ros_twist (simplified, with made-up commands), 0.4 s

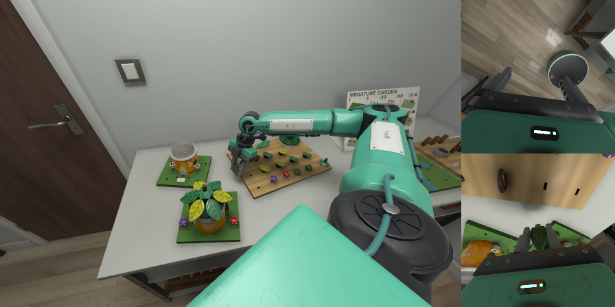R 477 -364 79, -3 28 -96, -100 -9 1, 33. L 359 502 314, 0 0 -100, 0 -100 0, 110. Base. Head -38 42. Camera 119 -51 600, 58 -46 -67, -61 -79 0

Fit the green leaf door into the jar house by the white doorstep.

right_twist: {linear: {x: 0.031, y: 0.072, z: 0.020}, angular: {x: 0.01, y: 0.00, z: -1.29}}
right_gripper: {position: 0.024}
left_twist: {linear: {x: 0.000, y: 0.000, z: 0.000}, angular: {x: 0.00, y: 0.00, z: 0.00}}
left_gripper: {position: 0.110}
cmd_vel: {linear: {x: 0.000, y: 0.000}, angular: {z: 0.000}}
head: {pan: 0.00, tilt: 0.00}
